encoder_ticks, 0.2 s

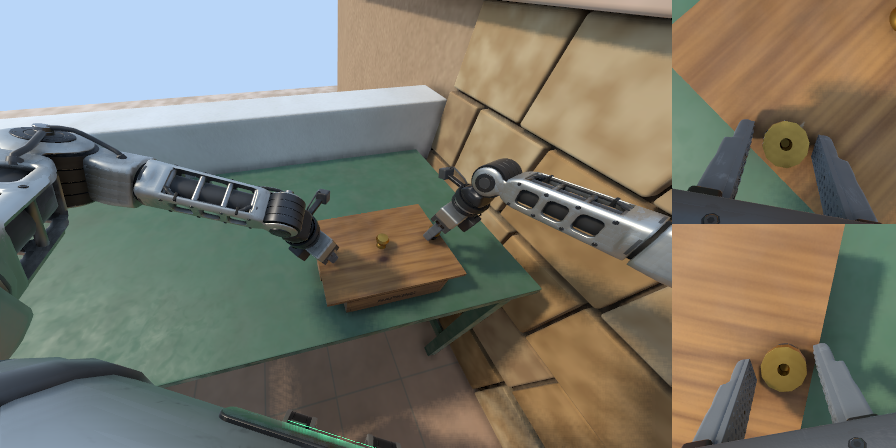R joints 70 34 -83 77 77 -67 -7, 548 -153 94, 17 20 -97, 76 -65 0, 46. L joints 80 44 -109 118 50 -56 57, 419 115 93, 34 -20 -92, -50 -86 0, 46. Torso joints 475. Base. Head 13 48. Camera 116 18 547, 65 15 -74, 22 -97 0
2843,2438,1100,2924,2923,1289,1967,46,2960,2553,809,3387,2621,1408,2694,46,475,0,0,2048,2195,2595

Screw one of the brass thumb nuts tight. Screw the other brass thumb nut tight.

2874,2368,1077,2841,2933,1196,1960,46,3006,2470,814,3280,2853,1320,2577,46,475,0,0,2048,2196,2595
